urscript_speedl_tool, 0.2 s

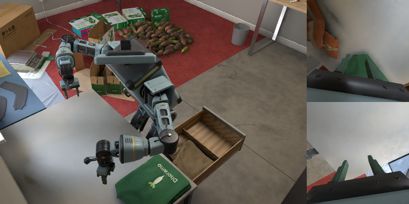R -505 1192 1350, 0 100 -1, -92 0 -40, 59. L -213 1227 765, -2 100 -7, 19 7 98, 46. Base. Camera 1558, 1 68 74, 100 -2 0

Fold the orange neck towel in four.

speedl(in_tool([0.000, 0.000, 0.000, 0.00, 0.00, 0.00]), a=5) # right
rq_move(117) # right
speedl(in_tool([-0.103, -0.154, 0.044, 0.05, 0.00, 0.00]), a=5) # left
rq_move(149) # left
set_base([0.000, 0.000, 0.00])
